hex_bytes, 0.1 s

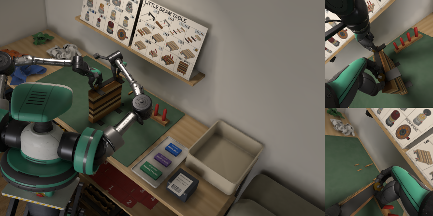R -110 1150 1500, 0 100 1, 13 -1 99, 19, tips 12 29 124, 24 63 124, 5 63 124, -10 43 56, -22 42 51. L -208 1150 1385, 0 100 1, -54 1 -84, 18, tips 17 -30 123, 24 -67 125, 5 -60 123, -10 -43 56, -22 -42 51. Base. Camera 2232, 9 67 74, 99 -14 0

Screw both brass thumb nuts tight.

800800800800800800F587E97BE82280081C80880081A813800800800800800800800800800800800800F7F7FE83881F8017DF80F8007EE80D800800800800800800800800800
